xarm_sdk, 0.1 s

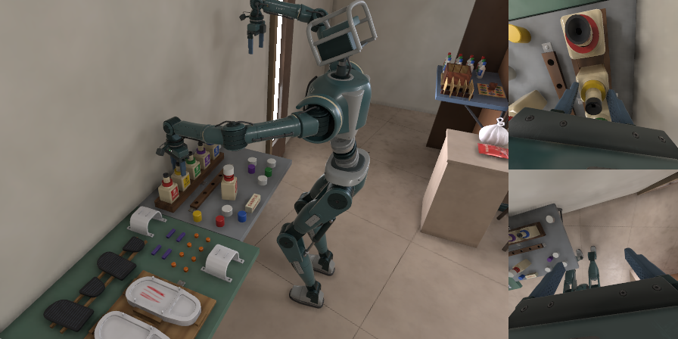R 505 -237 463, 0 0 -100, 0 -100 0, 110. L 564 403 118, 0 1 -100, 93 -36 0, 54. Base. Camera -225 1368 985, 34 -74 -58, -91 -42 1
right.set_servo_cartesian([505.1, -237.1, 462.9, -180.0, 0.0, 0.0])
right.set_gripper_position(850)
left.set_servo_cartesian([564.2, 402.9, 118.3, -179.9, -0.3, 68.7])
left.set_gripper_position(415)
base.move(0.0, 0.0, 0.0)

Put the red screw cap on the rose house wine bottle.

right.set_servo_cartesian([505.2, -237.3, 462.8, -180.0, 0.0, 0.0])
left.set_servo_cartesian([564.1, 402.9, 124.3, -180.0, -0.4, 68.7])
base.move(0.1, 0.0, 0.0)
